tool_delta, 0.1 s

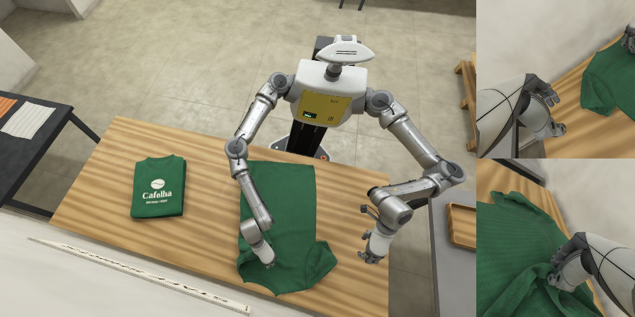R 65 1182 101, -1 100 0, 59 0 -81, 11, tips 16 35 134, 25 61 136, 6 64 135, -11 65 131. L 436 1018 119, 2 100 9, 27 -9 96, 45, tips 14 -20 134, 25 -81 135, 6 -82 135, -12 -82 131. Base. Camera 1220, -5 89 46, 100 6 0

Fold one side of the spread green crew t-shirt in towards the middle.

R500500500500500500492t501504500i500494500m500495500r500496500 L500500500500500500499t500500500m500499499 B500500500
